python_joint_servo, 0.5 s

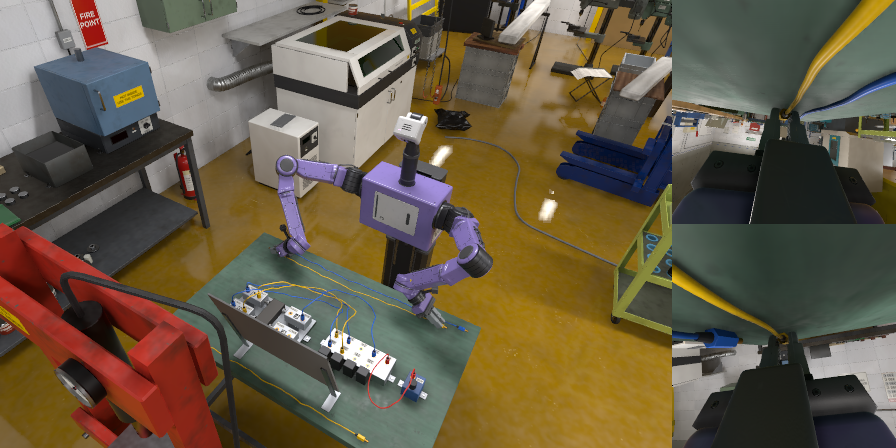R joints 120 57 20 121 -84 -113 18, 361 -469 869, -7 -78 -62, 100 -9 0, 15. L joints 111 32 31 130 -62 -116 45, 309 330 868, -5 79 -61, -100 -6 0, 15. Torso joints 766. Base. Camera 1423 556 2244, -64 -42 -64, -56 83 2
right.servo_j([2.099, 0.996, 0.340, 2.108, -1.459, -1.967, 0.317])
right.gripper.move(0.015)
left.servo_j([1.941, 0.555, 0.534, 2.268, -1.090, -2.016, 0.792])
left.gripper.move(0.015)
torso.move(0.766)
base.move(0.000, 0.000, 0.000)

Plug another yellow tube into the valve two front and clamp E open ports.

right.servo_j([2.306, 1.043, 0.411, 2.134, -1.251, -2.005, 0.311])
right.gripper.move(0.000)
left.servo_j([2.138, 0.716, 0.611, 2.331, -1.011, -2.006, 0.704])
left.gripper.move(0.000)
